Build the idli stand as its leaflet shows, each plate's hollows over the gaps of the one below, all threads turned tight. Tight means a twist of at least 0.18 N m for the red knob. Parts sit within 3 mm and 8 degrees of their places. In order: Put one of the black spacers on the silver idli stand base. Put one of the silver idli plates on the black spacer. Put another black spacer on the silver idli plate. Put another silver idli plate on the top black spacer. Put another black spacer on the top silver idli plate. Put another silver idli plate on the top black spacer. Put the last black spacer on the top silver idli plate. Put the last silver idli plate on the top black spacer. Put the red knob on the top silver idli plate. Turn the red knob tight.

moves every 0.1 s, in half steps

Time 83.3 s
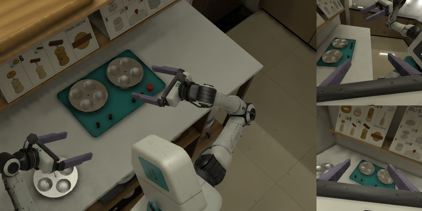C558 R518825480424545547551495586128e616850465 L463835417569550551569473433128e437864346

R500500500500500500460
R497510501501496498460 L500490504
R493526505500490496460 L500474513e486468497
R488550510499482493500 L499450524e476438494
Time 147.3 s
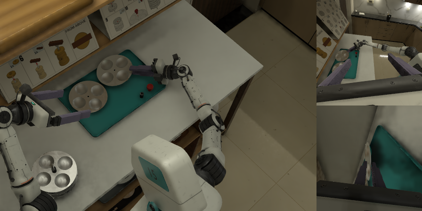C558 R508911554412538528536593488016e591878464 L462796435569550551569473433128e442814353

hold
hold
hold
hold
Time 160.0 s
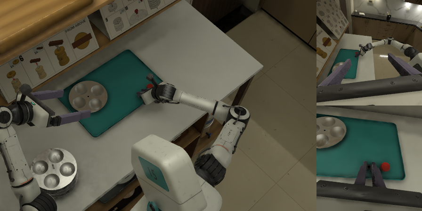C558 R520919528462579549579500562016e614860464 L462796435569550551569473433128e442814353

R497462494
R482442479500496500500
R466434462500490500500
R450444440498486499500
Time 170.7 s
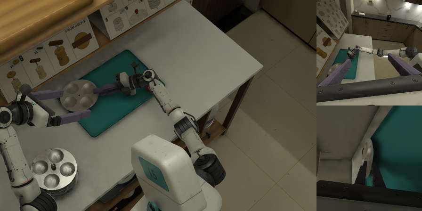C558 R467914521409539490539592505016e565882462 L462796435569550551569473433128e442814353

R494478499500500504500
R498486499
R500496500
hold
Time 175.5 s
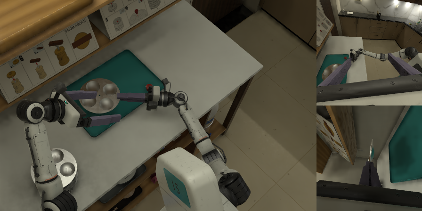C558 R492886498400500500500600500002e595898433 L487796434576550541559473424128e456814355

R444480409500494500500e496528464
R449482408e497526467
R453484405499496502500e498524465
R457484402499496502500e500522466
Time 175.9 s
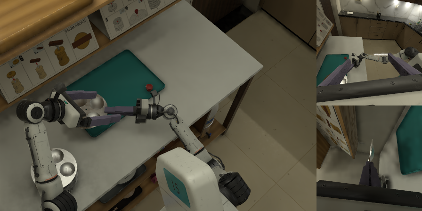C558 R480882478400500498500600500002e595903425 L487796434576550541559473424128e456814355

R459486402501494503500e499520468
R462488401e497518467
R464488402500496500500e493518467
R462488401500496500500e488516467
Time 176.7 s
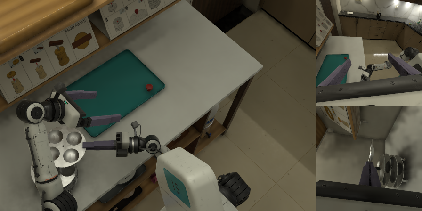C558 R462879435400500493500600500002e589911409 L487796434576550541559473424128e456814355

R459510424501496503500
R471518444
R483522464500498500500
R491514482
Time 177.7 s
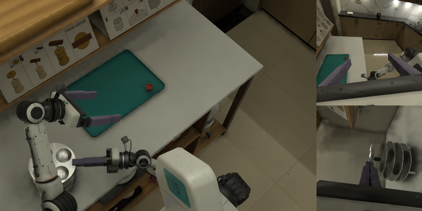C558 R454883421400500490500600500002e585913401 L487796434576550542559473424128e456814355

R500500513497488501500
R501504512498490499500
R500508504
R501512498
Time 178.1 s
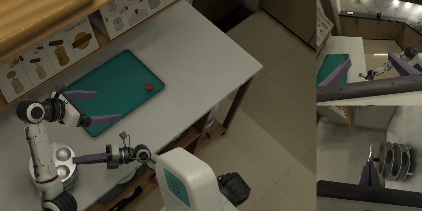C558 R454884423401500484500600499002e585911407 L487796434576550542559473424128e456814355

R501514498
R500512500
hold
hold
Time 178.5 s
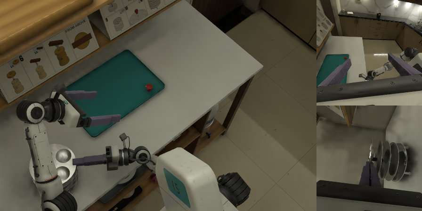C558 R454886423401500484500600499002e586912406 L487796434576550542559473424128e456814355

hold
R502506501
R502514501501500503521
R500514500
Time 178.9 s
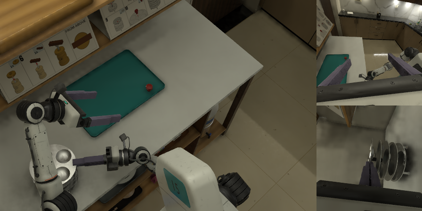C558 R454888423401500484500600500002e587912406 L487796434576550542559473424128e456814355

hold
hold
hold
hold
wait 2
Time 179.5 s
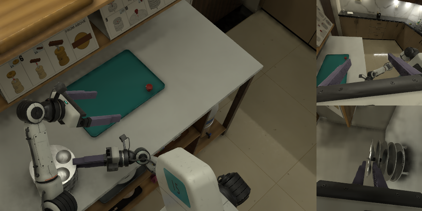C558 R454888423401499484499600500023e587912405 L487796434576550542559473424128e456814355

R519500503
R537496506
R549484510501500498500
R552474516502500496523
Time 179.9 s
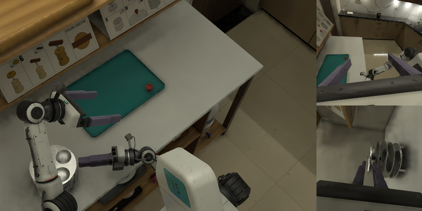C558 R461887424401500484500600500023e593912406 L487796434576550542559473424128e456814355

R556482543511502488500
R557500571520502479500
R557510585525504475500
R555514588526504473500
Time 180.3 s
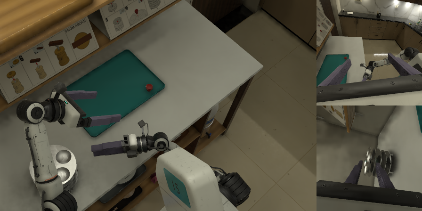C558 R474886438402515488514598513046e602908417 L487796434576550542559473424128e456814355

R555516588526504473500
R557516589527504474500
R557516589527504474500
R557514589526504473500
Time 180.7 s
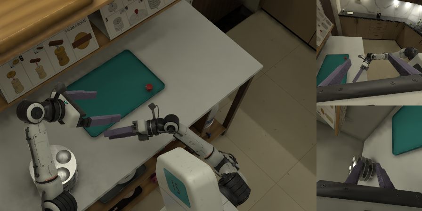C558 R486889457407537496534589531046e609898430 L487796434576550542559473424128e456814355

R557514589526504473500
R559516590526504473500
R559516590526504473500
R557514589527504474500
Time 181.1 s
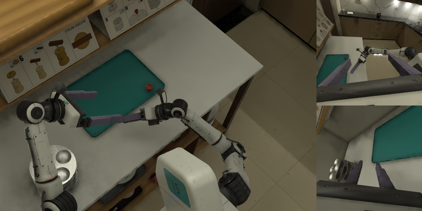C558 R499893477417555507552572546046e615888439 L487796434576550542559473424128e456814355

R557514589527506474500
R559514590527506471500
R559514590527504471500
R558514592527504474500
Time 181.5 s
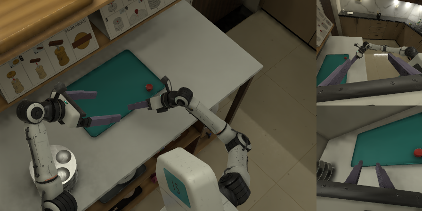C558 R512895497430568523566549557046e618879445 L487796434576550542559473424128e456814355

R559514590527506474500
R559514590526506473500e498480512
R557520589526504473500e494486511
R553528584526504473500
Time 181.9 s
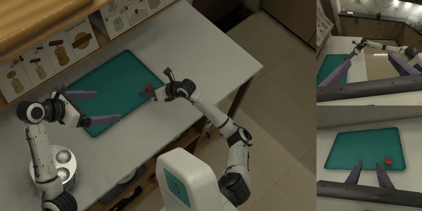C558 R525899517446574539575522562046e618875448 L487796434576550542559473424128e456814355

R545538578525506475500
R533546565522504480500
R515546544514502487500
R503540524507502495500
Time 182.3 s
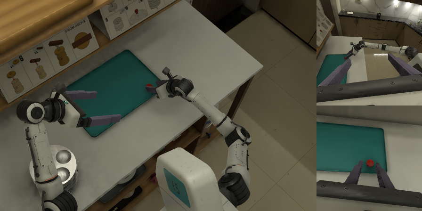C558 R533909531458575551578501562046e616875448 L487796434576550542559473424128e456814355

R498522508
hold
R498500499
hold
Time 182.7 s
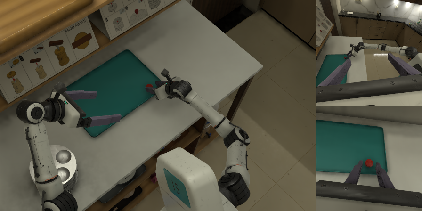C558 R532911532459574553579500561046e615876448 L487796434576550542559473424128e456814355

R499502502
R494508506
R489514512
R486520518
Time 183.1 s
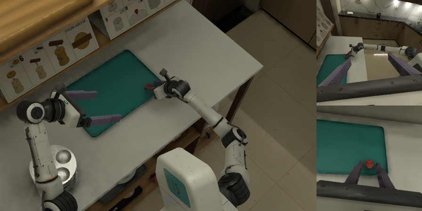C558 R531914534459574553579500561046e613876448 L487796434576550542559473424128e456814355

R486524518
R490524515
R492518511
R495512504
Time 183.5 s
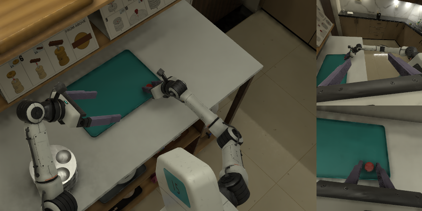C558 R528918537459574553579500561046e609877449 L487796434576550542559473424128e456814355

hold
hold
R500500500500498500460
R500500500500498500460
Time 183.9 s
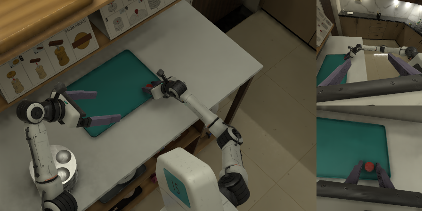C558 R528919537458574552578500562046e608878448 L487796434576550542559473424128e456814355

R500500500500500500460
hold
R500500500500500500462
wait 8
R499500502
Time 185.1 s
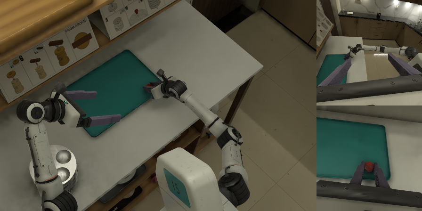C558 R528919537458574552578500562030e609878448 L487796434576550542559473424128e456814355

hold
hold
hold
R499482497
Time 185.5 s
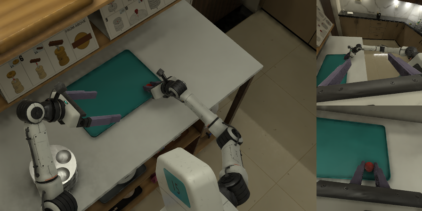C558 R528918537458574552578500562030e608877449 L487796434576550542559473424128e456814355

R495460493
R482442479500496500500
R467436460500494500500
R449448439498490499500
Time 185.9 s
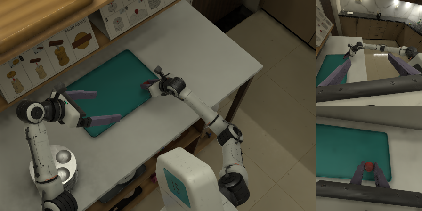C558 R523906531457574551577500564030e609875450 L487796434576550542559473424128e456814355

R436464425498488499500
R432472419500486500500
R434474420500486500500
R432474419500486500500
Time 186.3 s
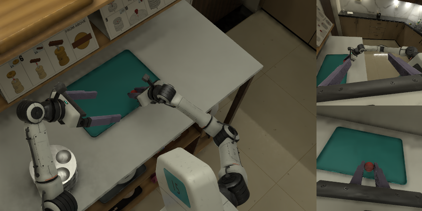C558 R508900513452574547570500572030e604875450 L487796434576550541559473424128e456814355

R432474419500488500500e461510497
R433474417500488500500e454510496
R432474419498486499500
R432474419497486501500
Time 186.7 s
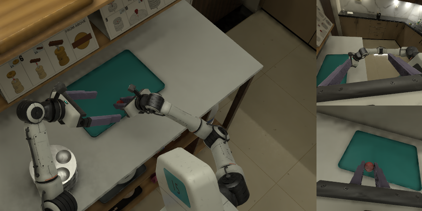C558 R493894495448575542562500578030e595877450 L487796434576550542559473424128e456814355

R432474419499486502500
R433474417500486500500
R435474418500486500500
R432474419500488500500
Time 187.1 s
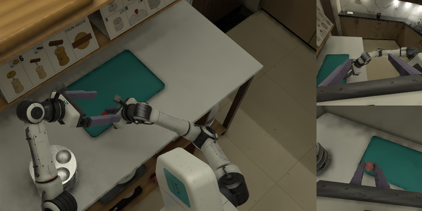C558 R478888477444575536554500584030e583876449 L487796434576550542559473424128e456814355

R432474419499486502500
R434474420499486502500
R434472420500486500500
R432472419500488500500e427486475
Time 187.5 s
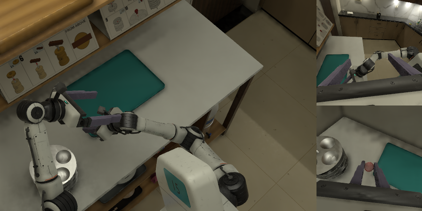C558 R463882459441575530545500589030e568873446 L487796434576550541559473424128e456814355

R433474417500488500500
R435474418500486500500
R434474420499486502500
R432476419499486502500
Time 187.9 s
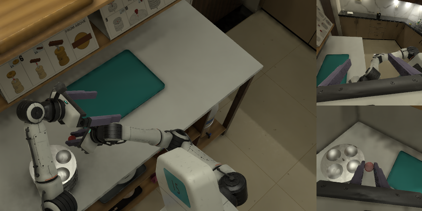C558 R449876441438575524536500593030e553868440 L487796434576550541559473424128e456814355

R433482417499486502500
R436494421500488500500
R442508426500490500500
R457516445501492503500
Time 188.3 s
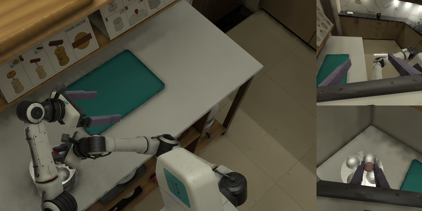C558 R435876424436575519528500596030e541863431 L487796433576550542559473424128e456814355

R474522468e490496490
R490516485e497494501
R497504496
hold
hold
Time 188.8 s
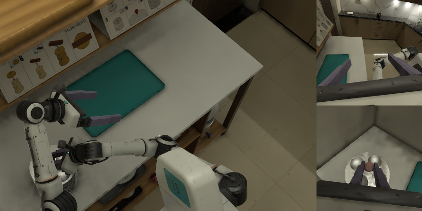C558 R433879421435574518527500596030e540863430 L487796434576550542559473424128e456814355

R502500501
R504500500499500497500
R503504499
R501506498
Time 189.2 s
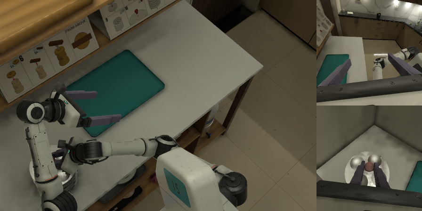C558 R433879421436575518527500596030e540862430 L487796434576550542559473424128e456814355

R501510498
R500510500
R500508500
hold
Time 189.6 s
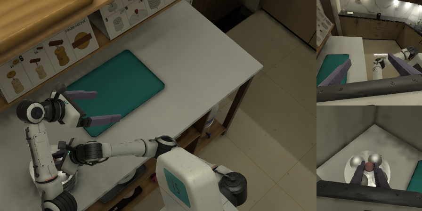C558 R433881421436575518527500596030e540864430 L487796434576550542559473424128e456814355

hold
hold
R500508500
R500514500500500500516
hold
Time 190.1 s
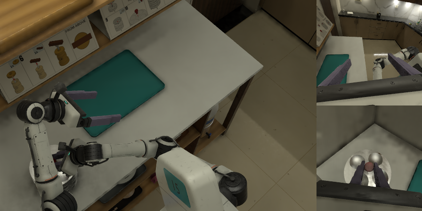C558 R433882421436575518527500596030e541864430 L487796434576550542559473424128e456814355

hold
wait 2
R500500500
hold
hold
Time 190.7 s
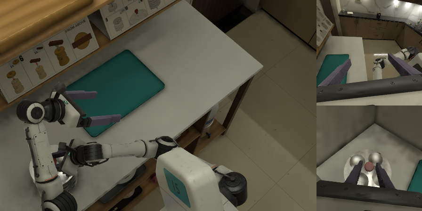C558 R433883421436575518527500596046e541865430 L487796434576550542559473424128e456814355

R509490496 L491518500495498504460
R523482487 L481538501491494509460
R546486472 L470562502485488515460
R568498461 L460582499481486519500
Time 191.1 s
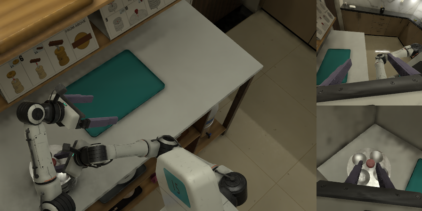C558 R439880418436575518527500596046e543866432 L483804434570558542565473429114e454816354

R581502454500500500500e533520522 L454592498477484522460
R587502451e537494538 L451596499476484524460
R587502451e533478540 L449596498475484525470
R580504456e527472535 L449596493475484525500e485510485
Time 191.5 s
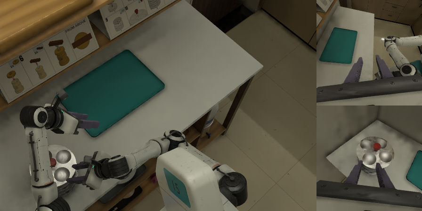C558 R457880407435574518527500596046e550866439 L473825434553576537578474443046e451822352

R562504465e517478523 L449594489476484524500e483512482
R542502477e509482516 L447592485476482524500e483516484
R521502486e502486508 L447592481476482524500e482510483
L449590477476484524500e485510485
